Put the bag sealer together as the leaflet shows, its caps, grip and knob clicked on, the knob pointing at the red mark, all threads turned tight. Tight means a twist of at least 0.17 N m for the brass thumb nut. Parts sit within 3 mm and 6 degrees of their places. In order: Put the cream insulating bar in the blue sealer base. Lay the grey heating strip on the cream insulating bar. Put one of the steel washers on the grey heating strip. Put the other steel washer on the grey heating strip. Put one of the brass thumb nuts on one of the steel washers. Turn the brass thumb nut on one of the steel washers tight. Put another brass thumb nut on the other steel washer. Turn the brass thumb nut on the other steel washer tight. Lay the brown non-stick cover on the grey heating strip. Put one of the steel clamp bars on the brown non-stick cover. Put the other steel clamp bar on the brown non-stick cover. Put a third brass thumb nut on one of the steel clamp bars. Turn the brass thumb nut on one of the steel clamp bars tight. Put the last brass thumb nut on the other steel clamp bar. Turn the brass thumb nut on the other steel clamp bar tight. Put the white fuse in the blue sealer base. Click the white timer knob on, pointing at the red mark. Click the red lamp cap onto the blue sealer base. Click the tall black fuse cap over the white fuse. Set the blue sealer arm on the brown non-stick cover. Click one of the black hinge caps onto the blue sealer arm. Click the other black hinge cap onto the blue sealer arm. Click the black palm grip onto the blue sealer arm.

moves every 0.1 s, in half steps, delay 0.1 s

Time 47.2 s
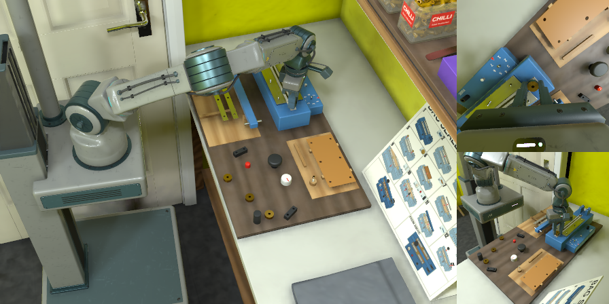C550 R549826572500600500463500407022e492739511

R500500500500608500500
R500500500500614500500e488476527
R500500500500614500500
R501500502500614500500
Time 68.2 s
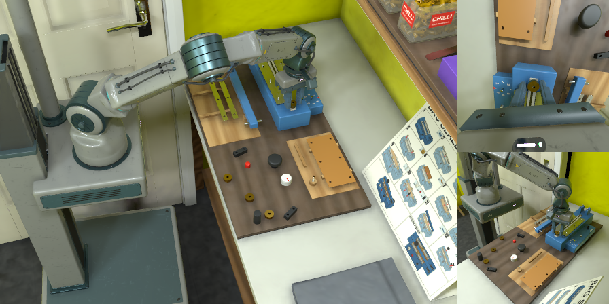C550 R549827572499600500412499452028e490734516

R500500500500502500472
hold
hold
hold
R501500502500518500500
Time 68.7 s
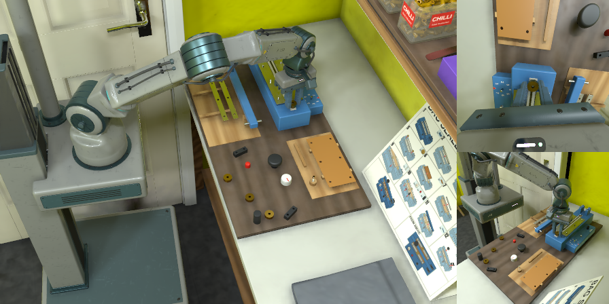C550 R549827572499600500412499453022e490734516

R501500502500550500500
R500500500500580500500
R500500500500598500500e490482522
R500500500500606500500
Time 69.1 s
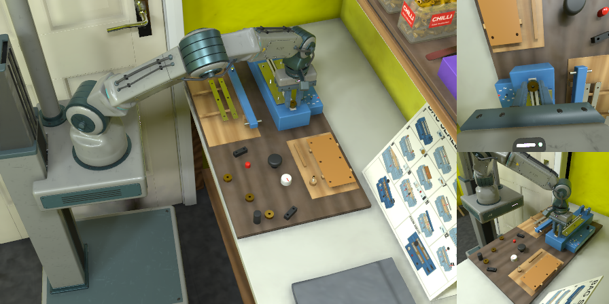C550 R549827572499600500402499483022e489732519

R501500502500610500500
R501500502500610500500
R501500502499610498500
R501500502499610498500e488486529
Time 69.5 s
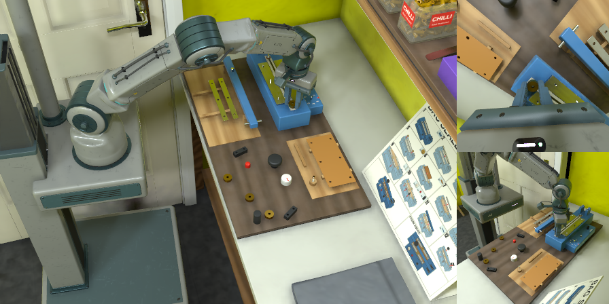C550 R549827572499600500418499557022e487728525

R501500502500610500500
R501500502500610500500
R501500502500610500500
R501500502500610500500
